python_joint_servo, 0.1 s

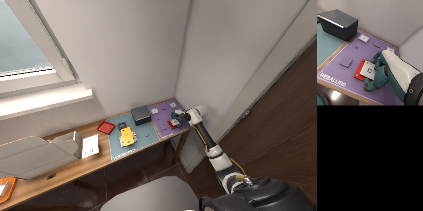R joints 9 28 106 42 -71 8, 486 -293 25, -3 29 -96, 99 10 0, 38, tips 15 11 114, 15 83 115, 6 43 73, -10 41 64, -22 40 58. Torso joints 306. Base. Camera 102 -31 647, 66 -23 -71, -32 -95 2
arm.servo_j([0.149, 0.495, 1.859, 0.741, -1.238, 0.139])
arm.gripper.move(0.038)
arm.move_thumb(0.015, 0.011, 0.114)
arm.move_index(0.015, 0.083, 0.115)
arm.move_middle(0.006, 0.043, 0.073)
arm.move_ring(-0.010, 0.041, 0.064)
arm.move_little(-0.022, 0.040, 0.058)
torso.move(0.306)
base.move(0.000, 0.000, 0.000)

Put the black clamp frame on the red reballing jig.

arm.servo_j([0.149, 0.496, 1.862, 0.741, -1.241, 0.142])
arm.move_thumb(0.015, 0.010, 0.114)
arm.move_middle(0.006, 0.043, 0.074)
arm.move_ring(-0.010, 0.041, 0.065)
arm.move_little(-0.022, 0.040, 0.059)
